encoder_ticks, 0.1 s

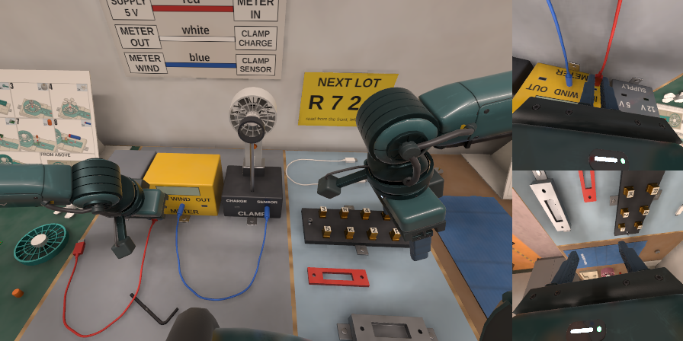R joints 127 56 -125 140 -82 98 -7, 284 -289 169, -6 -42 -91, 99 -12 0, 73. L joints 100 37 -121 111 -119 53 -108, 497 130 51, 42 -11 -90, 25 97 0, 12. Torso joints 361. Base. Camera 111 -18 495, 72 -16 -67, -21 -98 0
3495,2684,628,3637,1119,3166,1971,73,3181,2474,676,3309,694,2647,820,12,361,0,0,2048

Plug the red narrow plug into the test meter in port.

3494,2684,628,3637,1119,3166,1971,73,3180,2470,677,3297,701,2644,811,0,361,0,0,2048
